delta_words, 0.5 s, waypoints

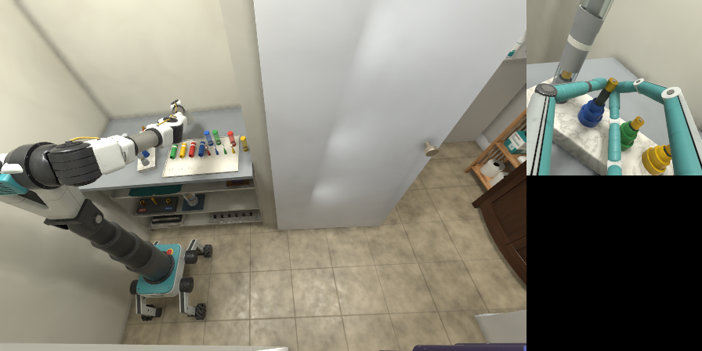R -768 894 906, -85 17 -49, -50 -1 87, 8, tips 0 -17 201, 6 4 199, -6 4 199. Base. Camera 998, -8 81 59, 100 9 0

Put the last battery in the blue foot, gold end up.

R left 1 down 20 away 1 close 8t500515495i498490497m502490498 B500500500
